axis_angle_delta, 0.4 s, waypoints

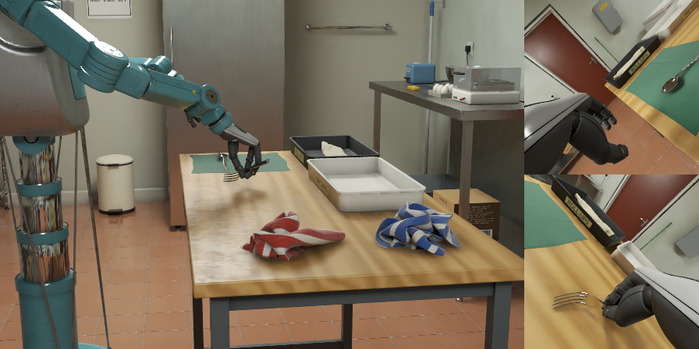R 562 -261 36, 1 0 -100, 99 13 1, 0, tips 14 42 123, 21 49 125, 4 52 124. L 482 300 94, 17 -2 -99, -98 14 -17, 40, tips 15 -19 125, 21 -74 125, 4 -74 125. Base. Camera 366 -2139 437, 12 97 -21, 99 -13 -1

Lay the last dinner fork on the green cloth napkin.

right position: -0.1 0.4 0.2; rotation: -0.99 -0.13 0.06 0.3; thumb: 0.3 0.7 -0.2; index: -0.1 -0.8 -0.3; middle: 0.0 -0.2 0.0
left position: 0.0 0.4 -0.2; rotation: -0.99 -0.17 -0.03 0.3; gripper: 4.0; thumb: 0.0 0.0 0.0; index: 0.1 0.1 0.0; middle: 0.0 0.1 0.0
base: -0.8 7.6 0.2
